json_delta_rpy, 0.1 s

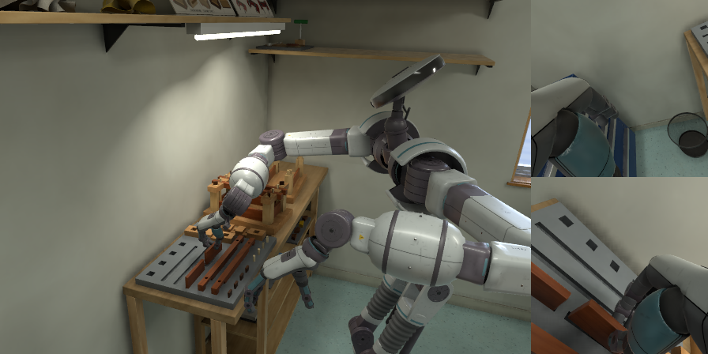R 708 -64 86, -8 -20 -98, 94 -35 0, 6, tips 21 44 152, 29 71 154, 6 70 154. L 479 496 266, 0 0 -100, -100 0 0, 119, tips 22 14 152, 30 -130 154, 6 -130 154. Base. Camera 546 1305 920, -3 -93 -37, -100 2 2

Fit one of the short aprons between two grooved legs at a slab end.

{"right": {"position": {"x": -0.3, "y": -0.4, "z": 1.8}, "grip": 0.00}}
